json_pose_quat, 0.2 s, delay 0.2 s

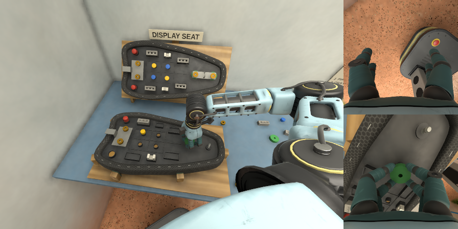R 350 -254 902, 0 0 -100, -99 11 0, 18, tips 19 -18 129, 19 17 130, -19 16 129, -19 -17 130. L 64 318 485, 0 0 -100, 48 -88 0, 112, tips 19 66 131, 19 -66 131, -19 -66 131, -19 66 131. Base. Head -29 50. Camera 119 -37 1451, 56 -31 -77, -48 -88 0
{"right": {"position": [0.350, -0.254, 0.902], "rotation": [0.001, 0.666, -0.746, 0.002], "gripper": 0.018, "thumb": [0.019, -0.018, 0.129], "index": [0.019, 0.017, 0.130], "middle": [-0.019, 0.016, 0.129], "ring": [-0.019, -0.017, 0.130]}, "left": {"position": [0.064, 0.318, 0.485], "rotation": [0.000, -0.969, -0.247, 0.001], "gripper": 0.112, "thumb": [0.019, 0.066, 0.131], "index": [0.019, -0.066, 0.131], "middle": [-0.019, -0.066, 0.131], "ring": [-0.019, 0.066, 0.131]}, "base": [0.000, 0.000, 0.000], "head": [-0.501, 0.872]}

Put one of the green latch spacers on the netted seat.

{"right": {"position": [0.350, -0.255, 0.890], "gripper": 0.003, "thumb": [0.018, -0.002, 0.122], "index": [0.022, -0.010, 0.116], "middle": [-0.016, -0.008, 0.117], "ring": [-0.016, 0.008, 0.117]}}
